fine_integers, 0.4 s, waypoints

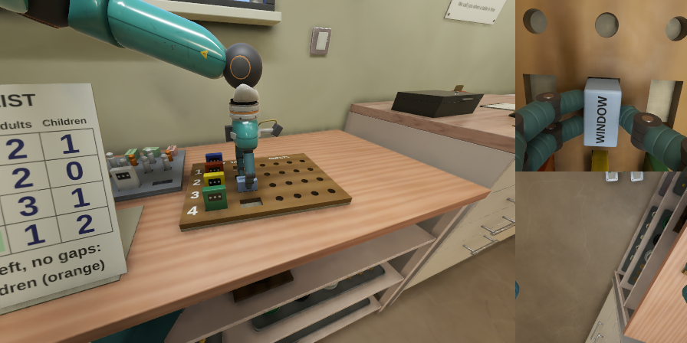R 318 -192 1294, 0 0 -100, 0 100 0, 126, tips 0 -75 146, 12 74 147, -12 74 147. L 402 339 830, 0 -1 -100, -53 -85 0, 22, tips 0 20 145, 12 -19 146, -12 -19 146. Base. Head 46 30. Camera 171 65 1061, 60 62 -51, 72 -70 0
31819,-19187,129389,6,31408,-16,12610,0,-7489,14559,1151,7363,14674,-1152,7364,14674,40178,33935,83047,30148,-8639,64,2240,0,2039,14474,1151,-1920,14619,-1152,-1902,14620,0,0,0,8004,5323

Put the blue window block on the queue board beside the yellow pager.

31823,-19188,129389,6,31408,-16,12610,0,-7487,14560,1151,7360,14675,-1152,7360,14675,40180,33932,82121,30150,-8637,66,763,0,1098,14129,1151,-1231,14349,-1151,-1115,14376,-12,-2,1,7997,5322
